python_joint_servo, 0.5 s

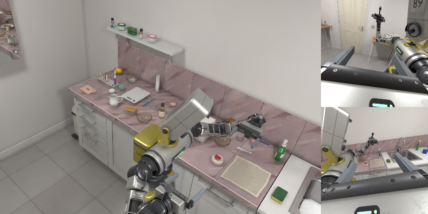R joints 52 51 18 108 -43 89 -20, 305 -250 525, 10 99 -7, 99 -9 12, 110. L joints 28 60 13 110 -31 83 -41, 327 238 434, -3 -100 -6, -100 3 1, 110. Torso joints 467. Base. Camera 581 -873 1325, -47 67 -57, 79 61 8
right.servo_j([0.901, 0.893, 0.309, 1.889, -0.757, 1.554, -0.350])
right.gripper.move(0.110)
left.servo_j([0.482, 1.040, 0.225, 1.912, -0.546, 1.456, -0.708])
left.gripper.move(0.110)
torso.move(0.467)
base.move(0.000, 0.000, 0.000)

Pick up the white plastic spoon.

right.servo_j([0.900, 0.893, 0.311, 1.890, -0.756, 1.553, -0.348])
left.servo_j([0.480, 1.040, 0.228, 1.914, -0.546, 1.455, -0.707])
base.move(0.068, 0.000, 0.004)
